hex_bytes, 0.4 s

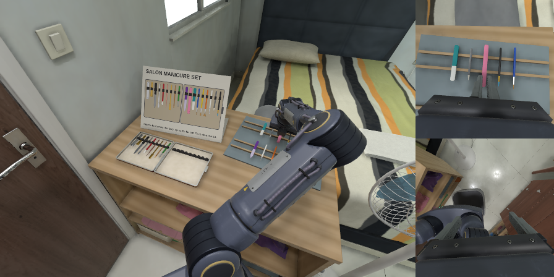R 349 338 -218, 0 100 0, 39 0 -92, 110. L 332 600 644, 20 90 39, 89 0 -45, 10. Base. Head 67 44. Camera 660, 0 70 72, 100 0 0

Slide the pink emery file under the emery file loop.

8008008008008008000007E57F28CB80680C803C8D800800800800800
